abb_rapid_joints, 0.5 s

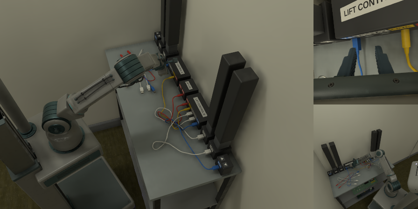R joints 26 54 45 97 -79 12 95, 722 116 59, 56 33 -76, -28 -79 -55, 33. Torso joints 545. Base. Camera -1 -788 1168, 37 50 -78, 81 -59 0
MoveAbsJ [26.2,54.2,44.9,97.2,-79.0,11.6,94.7], vmax, fine, tool0;
g_MoveTo 32.7;
Set_torso [544.6];
Set_base [0.0,0.0,0.0];

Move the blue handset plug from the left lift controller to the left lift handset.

MoveAbsJ [20.7,54.9,39.9,94.5,-80.7,6.7,100.4], vmax, fine, tool0;
